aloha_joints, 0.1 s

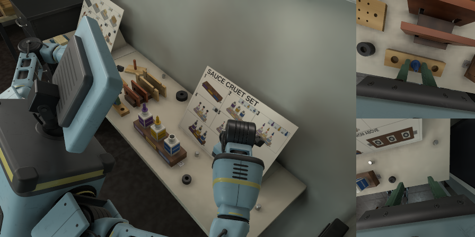R joints 149 62 -98 102 -73 104 -140, 476 -361 173, 0 1 -100, 1 -100 -1, 62. L joints 139 66 -106 127 89 -82 61, 441 295 36, 16 0 -99, 1 -100 0, 30. Torso joints 361. Base. Camera 82 -590 897, 44 52 -73, 77 -63 1
[2.430, 1.152, -1.849, 2.218, 1.550, -1.433, 1.063, 0.27, 2.608, 1.087, -1.715, 1.772, -1.269, 1.817, -2.445, 0.56, 0.361, 0.000, 0.000, 0.000]

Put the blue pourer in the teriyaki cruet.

[2.430, 1.152, -1.849, 2.218, 1.550, -1.433, 1.063, 0.00, 2.608, 1.087, -1.715, 1.771, -1.269, 1.817, -2.445, 0.56, 0.361, 0.000, 0.000, 0.000]
